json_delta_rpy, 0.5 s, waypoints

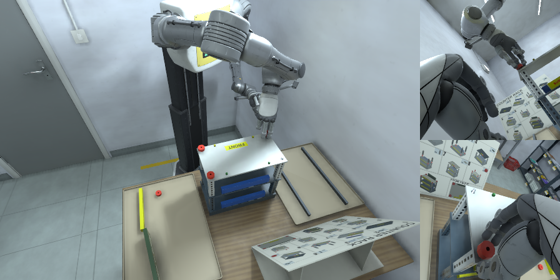R 533 -127 277, 0 0 -100, 46 -89 0, 33, tips 15 26 134, 26 75 136, 7 76 135, -11 44 71. L 369 82 163, 74 -52 -42, -34 24 -91, 19, tips 12 -8 134, 22 -42 120, 5 -43 116, -11 -41 115. Base. Camera 825 -733 871, -50 50 -71, 72 70 -2

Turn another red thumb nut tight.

{"right": {"position": {"x": 0.8, "y": -2.0, "z": -2.1}, "rotation": {"roll": -0.2, "pitch": -0.3, "yaw": 61.7}, "thumb": {"thumb_x": -0.5, "thumb_y": 0.2, "thumb_z": 0.0}, "index": {"index_x": 0.0, "index_y": -0.1, "index_z": 0.0}, "middle": {"middle_x": 0.0, "middle_y": -0.1, "middle_z": 0.0}, "ring": {"ring_x": 0.0, "ring_y": -0.5, "ring_z": -0.6}}, "left": {"position": {"x": -0.1, "y": -0.7, "z": 0.1}, "rotation": {"roll": 0.1, "pitch": 0.0, "yaw": 0.0}, "thumb": {"thumb_x": -0.3, "thumb_y": 0.0, "thumb_z": -0.1}, "index": {"index_x": -0.2, "index_y": 0.3, "index_z": 0.1}, "middle": {"middle_x": 0.0, "middle_y": 0.1, "middle_z": -0.1}, "ring": {"ring_x": 0.0, "ring_y": 0.1, "ring_z": 0.0}}, "base": {"forward": 0.0, "left": 0.3, "turn_left": 0.0}}
